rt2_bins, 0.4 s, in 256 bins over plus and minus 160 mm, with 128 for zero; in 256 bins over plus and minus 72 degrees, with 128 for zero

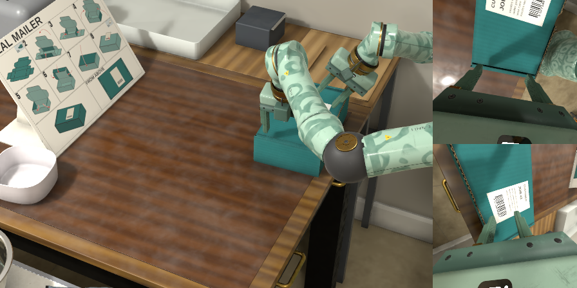R 561 -12 114, 51 6 -86, 85 10 52, 40. L 591 154 109, 0 -16 -99, -99 -11 1, 92. Base. Camera 111 1336 1101, 38 -68 -63, -87 -48 -1

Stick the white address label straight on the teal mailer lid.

0 115 65 159 131 103 127 93 100 168 162 128 128 128 42 128 128 128
